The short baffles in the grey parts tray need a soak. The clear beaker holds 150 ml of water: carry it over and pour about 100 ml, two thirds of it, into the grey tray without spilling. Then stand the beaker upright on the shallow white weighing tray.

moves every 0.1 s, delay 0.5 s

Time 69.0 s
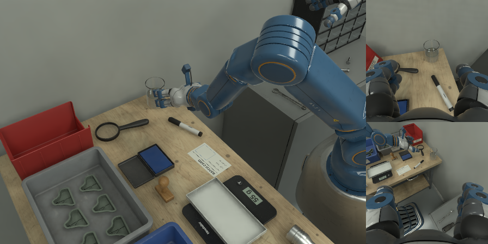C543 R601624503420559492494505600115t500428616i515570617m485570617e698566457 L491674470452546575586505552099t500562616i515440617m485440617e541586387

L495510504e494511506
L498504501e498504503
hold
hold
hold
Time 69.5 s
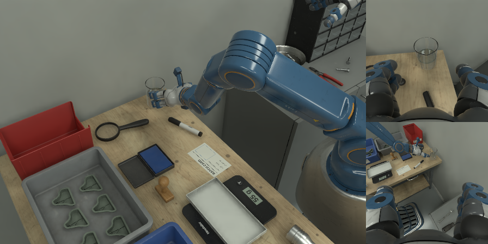C543 R601624503420559492494505600115t500428616i515570617m485570617e698566457 L486690487452547574584500555100t500562616i515440618m485440618e529602402

hold
L498502503t500496500i500503500m500503500
L495504508t500495500i500505500m500505500
L492507513t500495500
L489510516t500495500i500505500m500505500
L487512519t500495500i500505500m500505500e497516520
L486513522t500497500i500502500m500502500e498517521
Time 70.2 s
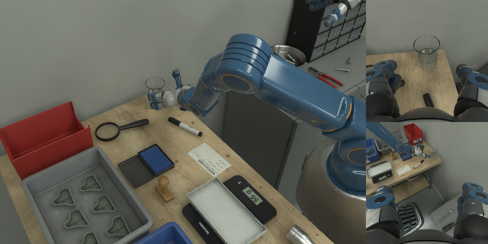C543 R601624503420559492494505600115t500428616i515570617m485570617e698566457 L485692487451547574583500555100t500562616i515440618m485440618e528604404

L487512521t500490500i500508500m500508500
L488511517t500498500i500502500m500502500
L491508512t500492500i500507500m500507500
L495505508t500503500i500499500m500499500
L498502504
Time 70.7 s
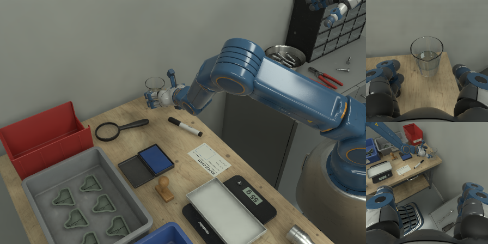C543 R601624503420559492494505600115t500428616i515570617m485570617e698566457 L480696495451547574584500555087t500555616i515446617m485446617e526611411

hold
hold
hold
L500499500
hold
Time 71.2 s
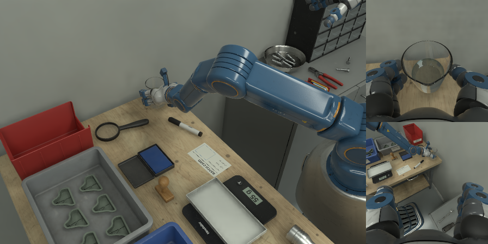C543 R601624503420559492494505600115t500428616i515570617m485570617e698566457 L474702504451547574584500555075t500549616i515451617m485451617e525619418

L500499500
hold
L500499500
hold
L500499500
hold
Lt500495500i500505500m500505500
L500500500
Lt500495500
L500500500t500495500i500505500m500505500
Lt500495500i500505500m500505500
L500500500t500495500i500505500m500505500
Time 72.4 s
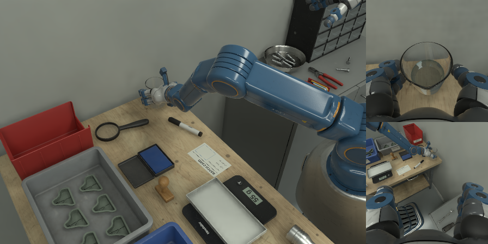C543 R601624503420559492494505600115t500428616i515570617m485570617e698566457 L474702504451547574583500555081t500553616i515449617m485449617e525619418

Lt500498500i500505500m500505500
Lt500501500i500500499m500505500
Lt500499500m500501500
Lt500494499i500504499m500503499
Lt500489499i500508500m500506499
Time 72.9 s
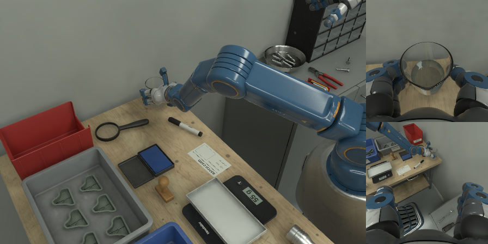C543 R601624503420559492494505600115t500428616i515570617m485570617e698566457 L473702504451547574583500555067t500546616i515456617m485456617e525619418

Lt500486497i500510499m500509498
L500496499i500510499e503494502
L499490498i500511498m500510498e504490502
L499481498501500500500e505484496
L499473495t500488498e508477496
L498464491e511470494
L497457488500499500500e515465492
L495459479499497500500
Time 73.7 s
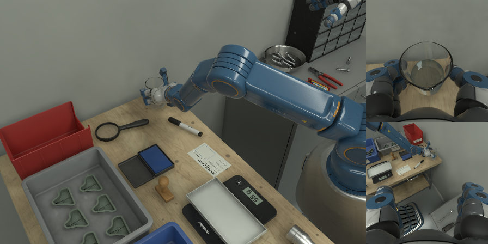C543 R601624503420559492494505600115t500428616i515570617m485570617e698566457 L473702504451547573583500555062t500543616i515458617m485459617e525619419

L492464469498496500500
L488476459497494500500e513473483
L485488452497492501500e511480486
L485496450497491501500e507486484
L485500449497491501500
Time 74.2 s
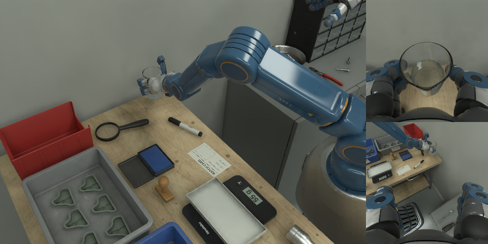C543 R601624503420559492494505600115t500428616i515570617m485570617e698566457 L472686500451547573583500556062t500543616i515458617m484459617e531605416

L485501448497491501500
L485501448497491501500
L485500449497490501500
L485500449497490501500
L485501449497491501500e501497483
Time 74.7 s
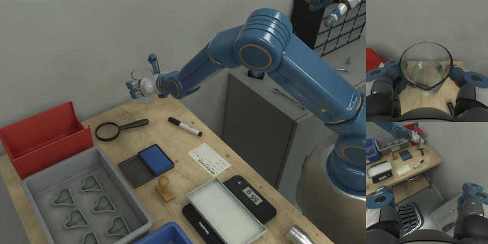C543 R601624503420559492494505600115t500428616i515570617m485570617e698566457 L466675478442550564575504566062t500543616i515458617m484459617e537592407

L485501448497491501500
L485501448497491501500
L486500449496491501500
L486500449496490501500
L485500449497490501500
